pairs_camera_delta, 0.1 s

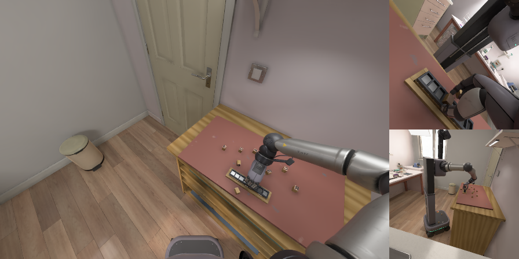R 243 226 578, 0 67 74, -61 59 -53, 15, tips 13 20 104, 13 58 105, 5 37 62, -8 34 56. Base. Head 0 48. Camera 1488, 0 -67 -74

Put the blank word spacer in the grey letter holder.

position x=+0 y=+0 z=+0 grip=-4 thumb thumb_x=+0 thumb_y=+4 thumb_z=+0 index index_x=+0 index_y=-4 index_z=+0 middle middle_x=+0 middle_y=+0 middle_z=+0 ring ring_x=+0 ring_y=+0 ring_z=+0 | base forward=+0 left=+0 turn_left=+0.0
